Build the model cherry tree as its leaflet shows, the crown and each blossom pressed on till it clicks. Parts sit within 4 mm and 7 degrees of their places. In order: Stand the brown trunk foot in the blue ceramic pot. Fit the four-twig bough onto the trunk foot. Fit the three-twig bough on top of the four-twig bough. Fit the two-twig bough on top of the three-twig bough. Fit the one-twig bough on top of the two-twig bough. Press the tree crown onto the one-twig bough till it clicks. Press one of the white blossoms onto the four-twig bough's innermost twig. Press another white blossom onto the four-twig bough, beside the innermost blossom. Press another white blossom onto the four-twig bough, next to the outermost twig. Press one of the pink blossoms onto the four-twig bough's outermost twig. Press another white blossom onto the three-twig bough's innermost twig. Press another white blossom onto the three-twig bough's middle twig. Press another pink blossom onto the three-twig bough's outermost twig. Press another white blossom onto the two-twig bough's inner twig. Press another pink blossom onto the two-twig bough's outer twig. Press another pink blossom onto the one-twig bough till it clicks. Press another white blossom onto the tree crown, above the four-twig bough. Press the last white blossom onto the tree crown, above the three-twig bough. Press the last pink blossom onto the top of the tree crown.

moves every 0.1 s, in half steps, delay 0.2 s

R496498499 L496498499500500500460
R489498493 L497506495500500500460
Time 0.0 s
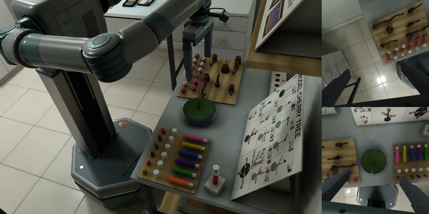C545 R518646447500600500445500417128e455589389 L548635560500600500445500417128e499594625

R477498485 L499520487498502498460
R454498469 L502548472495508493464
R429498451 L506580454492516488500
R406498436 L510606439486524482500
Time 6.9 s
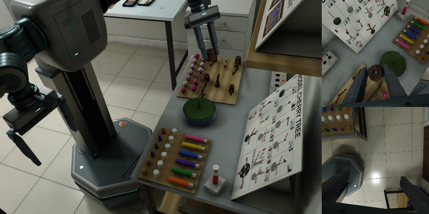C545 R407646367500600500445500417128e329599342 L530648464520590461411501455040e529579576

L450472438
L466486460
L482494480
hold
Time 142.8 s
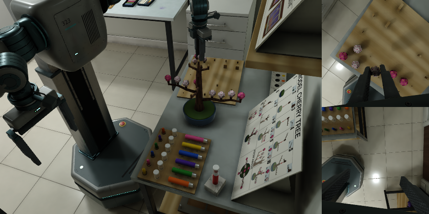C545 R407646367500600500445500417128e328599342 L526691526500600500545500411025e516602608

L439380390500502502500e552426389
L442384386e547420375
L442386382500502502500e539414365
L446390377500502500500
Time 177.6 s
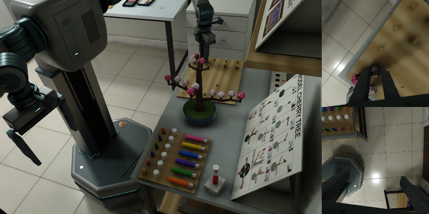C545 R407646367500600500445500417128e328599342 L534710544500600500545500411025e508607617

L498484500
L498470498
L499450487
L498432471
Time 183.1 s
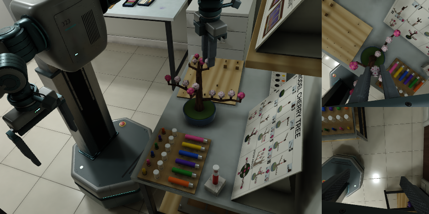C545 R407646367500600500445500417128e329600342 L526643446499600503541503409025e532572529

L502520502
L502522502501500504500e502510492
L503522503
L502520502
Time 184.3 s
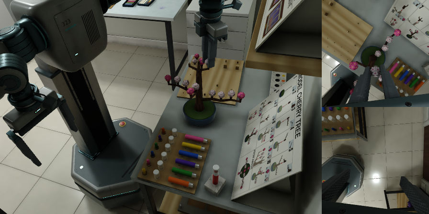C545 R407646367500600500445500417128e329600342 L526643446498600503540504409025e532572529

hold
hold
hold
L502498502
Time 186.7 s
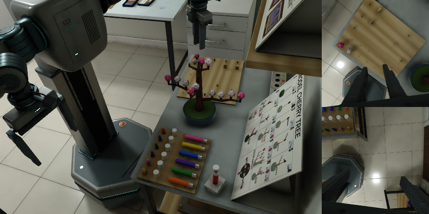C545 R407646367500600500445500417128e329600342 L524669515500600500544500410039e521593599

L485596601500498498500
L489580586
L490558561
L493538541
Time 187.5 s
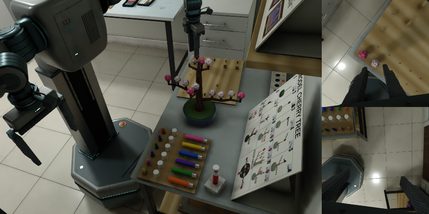C545 R407646367500600500445500417128e329600342 L520696542500600500545500411039e503606623

hold
hold
L498498500
L497498497
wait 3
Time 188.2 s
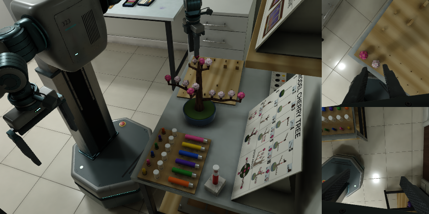C545 R407646367500600500445500417128e329600342 L520696542500600500545500411039e503606622

hold
L500514500
L502532500
L502556500
L502570500
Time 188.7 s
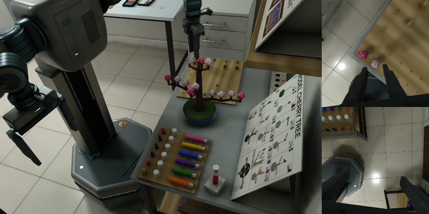C545 R407646367500600500445500417128e329600342 L520698542500600500545500411039e504606622

L502564500
L500548502
L500526502498500500500
L500510502498500500462
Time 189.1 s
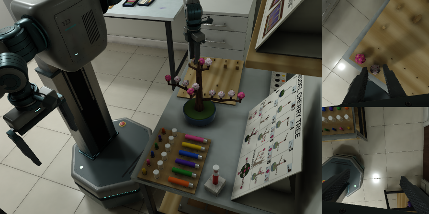C545 R407646367500600500445500417128e329600342 L521708542500600500545500411039e506607619

hold
hold
hold
L498496500
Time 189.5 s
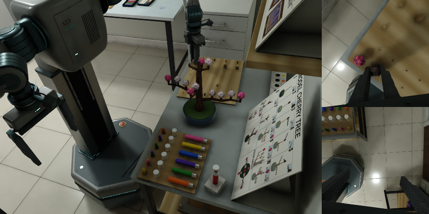C545 R407646367500600500445500417128e329600342 L521710542500600500545500411025e507608619

L498486500
L498468498
L495442487
L493418468
L487398438500502500500e535470463
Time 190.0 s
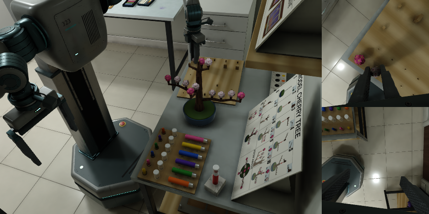C545 R407646367500600500445500417128e329600342 L521706541500600499545499411025e506607620

Re500496500 L483388410e558458435
L479384391502504500500e576446408
L478386380e580442391
L479388376502504502500e576434380
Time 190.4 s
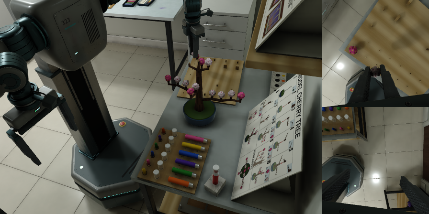C545 R407646367500600500445500417128e329599342 L519691531500600499545499411025e510603615

L479390376500504502500
L481388375500504502500
L481390375498504500500
L481392373500504500500
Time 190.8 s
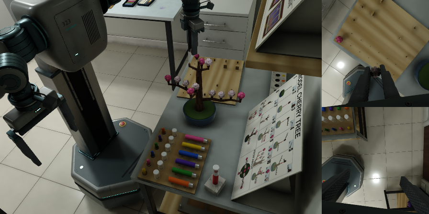C545 R407646367500600500445500417128e329600342 L516670507500600500543500409025e525590591

L482394371
L480396368e519422363
L481400367498502500500e508424364
L481404367e500430365
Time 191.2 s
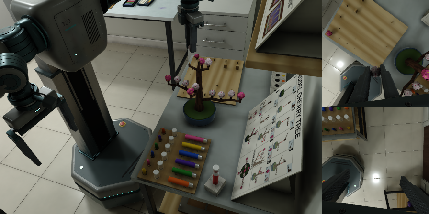C545 R407646367500600500445500417128e329600342 L514654488500600501541501409025e530581574

L480412370498502500500e493440369
L481424383e488450382
L484440400
L488458428
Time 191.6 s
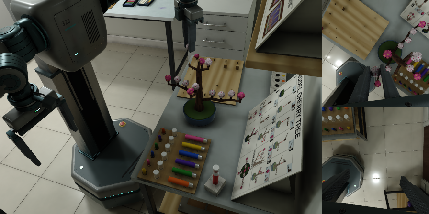C545 R407646367500600500445500417128e329599342 L511638466500600501540501408025e531568551

L490474453
L495486476
hold
hold
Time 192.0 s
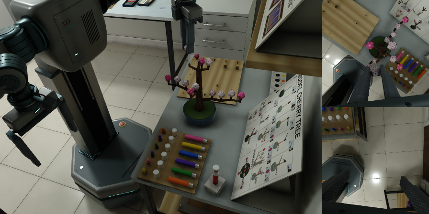C545 R407646367500600500445500417128e329600342 L509631453500600501540501408025e529562535

hold
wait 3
L501500506
hold
hold
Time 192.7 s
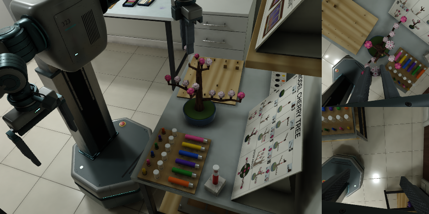C545 R407646367500600500445500417128e329600342 L509631452500600500540500408025e529562535

hold
hold
L501510504498500500500
L501522504496500499500
L503532505
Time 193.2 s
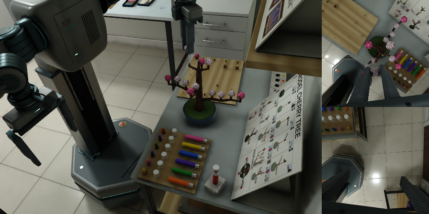C545 R407646367500600500445500417128e329600342 L509631453500600500540500408025e529563535

L502534502496500499500
L502534502
L500532502
L500526502498500500500
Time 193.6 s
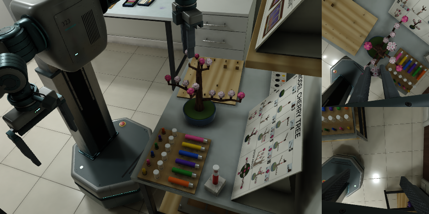C545 R407646367500600500445500417128e329600342 L510637453501600498540498408025e530566536

L500520502
L499516504
L499512504
hold
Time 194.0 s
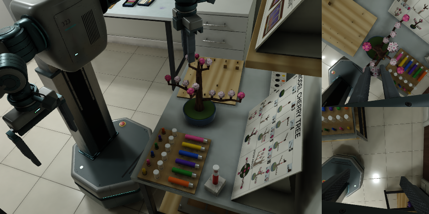C545 R407646367500600500445500417128e329600342 L510641453501600498540498408025e531568536

hold
hold
L499500504
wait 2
L499504504
L499510504498500498500
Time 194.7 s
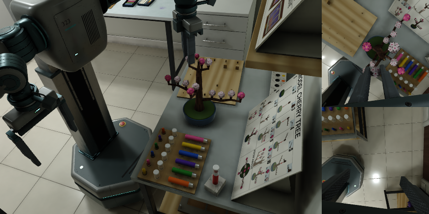C545 R407646367500600500445500417128e329600342 L510643453501600498540497408025e531569536

L497514503
L497516503499500496500
L497520505498500498500
L497522505498500498500
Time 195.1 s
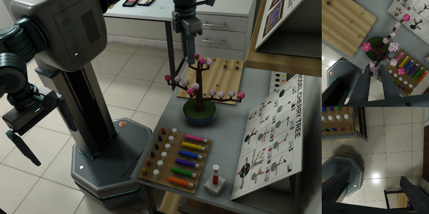C545 R407646367500600500445500417128e329600342 L510643453502600497540496408025e532569537

hold
hold
L499512504503500503500
L499504504503500507500
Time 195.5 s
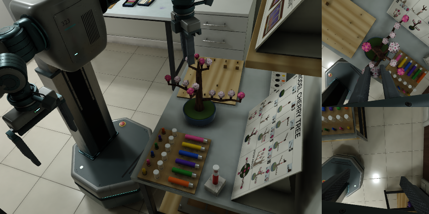C545 R407646367500600500445500417128e329600342 L509643453504600495540494409025e532569537

L499496504505500507500
L499490504e498494498
hold
hold
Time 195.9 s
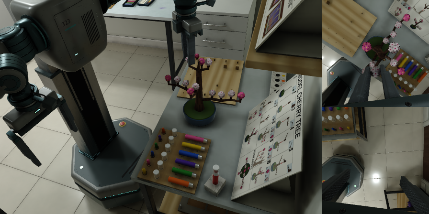C545 R407646367500600500445500417128e329600342 L510643453501600497540497408025e532569537

hold
hold
L499490504500500502513
hold
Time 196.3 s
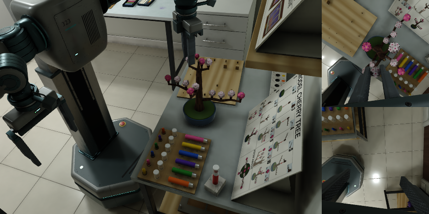C545 R407646367500600500445500417128e328599342 L510643453501600497540497408025e531568537

hold
hold
L500500502
L499488504
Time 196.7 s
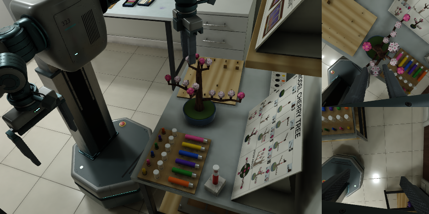C545 R407646367500600500445500417128e328599342 L510642453500600497540497408038e531568537

L499472506
L499460514
L500456527
L505466552
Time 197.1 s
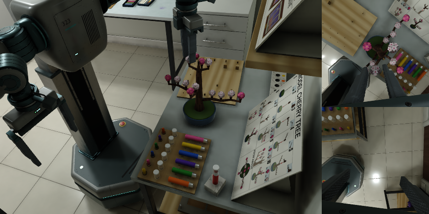C545 R407646367500600500445500417128e329599342 L510639453500600497540497409038e531567538

L509480580
L515502608502498500500
L518524629e498522618
L519548642504496501500e497540633
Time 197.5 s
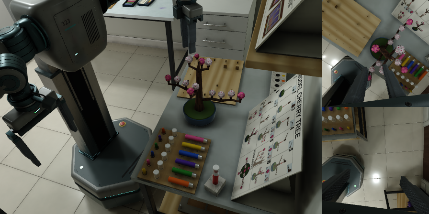C545 R407646367500600500445500417128e329599342 L511635464500600497540497409038e531566549

L520568646502496500500e491556639
L520582648
L520590646502498500500
L521596642
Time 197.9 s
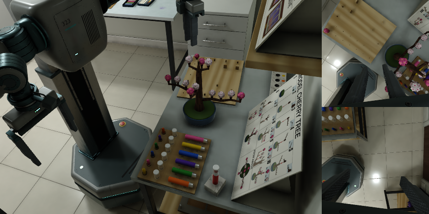C545 R407646367500600500445500417128e328600342 L514645488500600498542498409038e529575573

L520600640504498501500
L518604637
L519604635502496498500
L519604635
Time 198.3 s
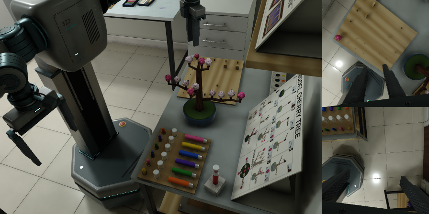C545 R407646367500600500445500417128e329600342 L518662511500600499543499410038e522589597

L519604633
L519604633502498500500
L518600629
L515588614
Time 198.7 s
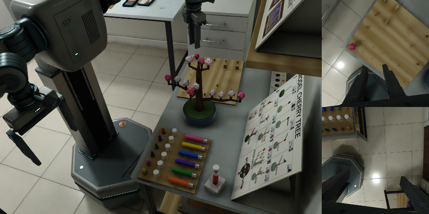C545 R407646367500600500445500417128e329600342 L521680534500600499544499410038e508602618

L513574597
L509554570
L506538546
L501520525
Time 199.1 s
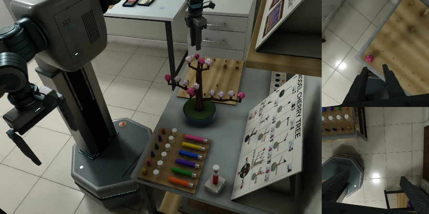C545 R407646367500600500445500417128e329600342 L523692549499600499545500411038e497606627

hold
hold
hold
hold
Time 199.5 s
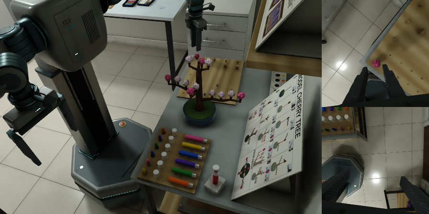C545 R407646367500600500445500417128e329600342 L524696554500600500545500411038e493607630

hold
L498498498
hold
L498498498
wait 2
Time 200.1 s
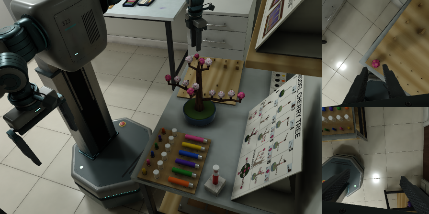C545 R407646367500600500445500417128e329600342 L524696553500600500545500411038e494607630

L500512500
L500530498500500498500
L502554498
L502570498
L502564500
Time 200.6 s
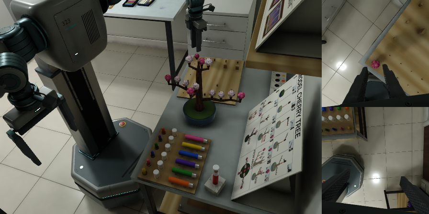C545 R407646367500600500445500417128e329600342 L524699553500600500545500411038e495607629

L500548502
L498526502
L498512502500500500462
hold
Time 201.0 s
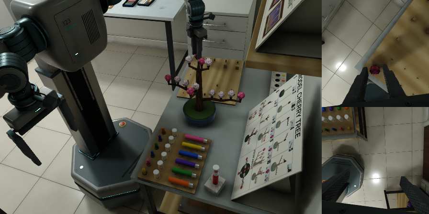C545 R407646367500600500445500417128e329600342 L525709553500600500545500411038e498608627

hold
hold
L498496500
L498484500
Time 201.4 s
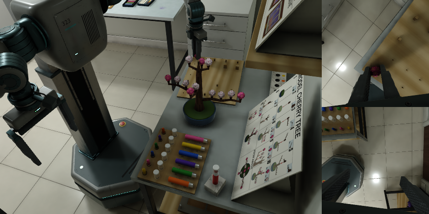C545 R407646367500600500445500417128e329600342 L525710553500600500545500411025e499608626

L498468498
L499450485
L497434467500502500500
L498414438500506500500e537482471
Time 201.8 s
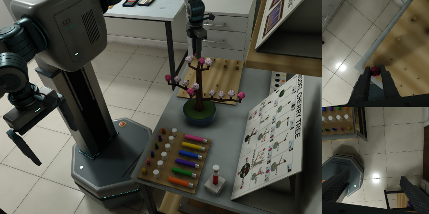C545 R407646367500600500445500417128e329600342 L525707553500600500545500411025e498608627

Re500496502 L497396413500508500500e559470448
L496386392500510500500e574458426
L494384382500512500500e584452408
L491386375500514500500e585440396
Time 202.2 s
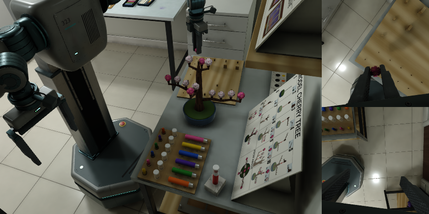C545 R407646367500600500445500417128e329599342 L525691540501600500542500409025e505604620

Re500500500 L490390373500516500500e583434385
L488392370500516502500
L489394368500516502500
L488400364500514502500
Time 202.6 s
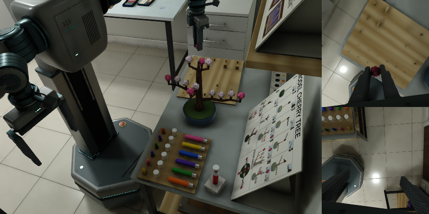C545 R407646367500600500445500417128e329600342 L524674521501600500535500406025e516596607

L486402362500514500500
L484402361498514500500e539426355
L484404361498514500500e528426359
L484406361498514502500e518430358
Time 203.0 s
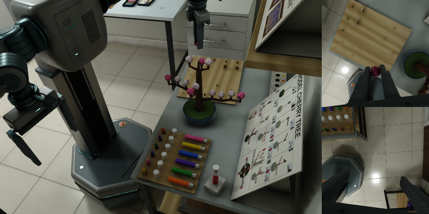C545 R407646367500600500445500417128e329599342 L523657498500600501527501404025e527584585

L482408361498514502500e509436359
L482412361498512500500
L483414365498510500500
L484426380
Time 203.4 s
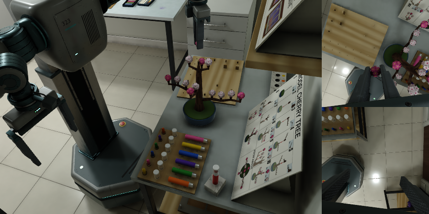C545 R407646367500600500445500417128e328599342 L520642474500600501519501402025e531572561

L486438398498504500500
L490458426
L492472453
L495486476
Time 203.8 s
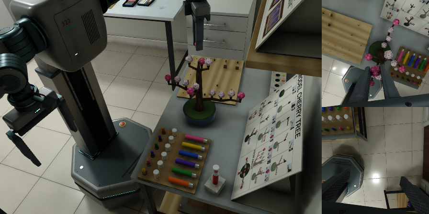C545 R407646367500600500445500417128e328599342 L518629452500600501515501401025e529563537

L498494491
hold
hold
hold
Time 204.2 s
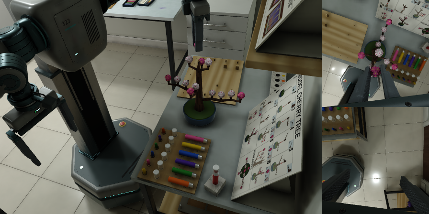C545 R407646367500600500445500417128e328599342 L517627449500600500515500401025e529562534

hold
hold
L501500506
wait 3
L499498504
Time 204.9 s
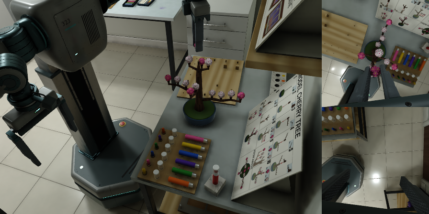C545 R407646367500600500445500417128e328599342 L517627449500600500515500401025e529563534

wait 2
L501510504
L501520504498500500500
L501530504496500499500e505514505
L501532504e505514505
L499534504
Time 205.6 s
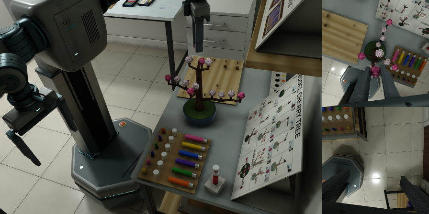C545 R407646367500600500445500417128e328599342 L518629449500600500515500401025e530564535

L500532502498500502500
L500526502
L500520502
L499514504
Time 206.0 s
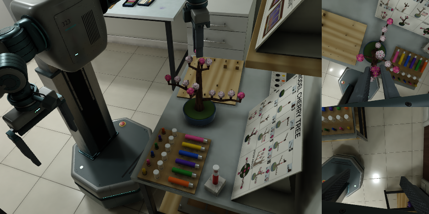C545 R407646367500600500445500417128e328599342 L518635450500600498515498401025e530566535

L499512504
L499508504
hold
hold
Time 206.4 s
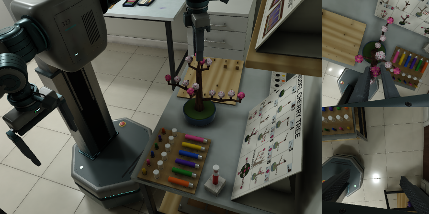C545 R407646367500600500445500417128e328599342 L518638449500600498515498401025e531568535

hold
L499506504
L499512504
L499518504
L499520504
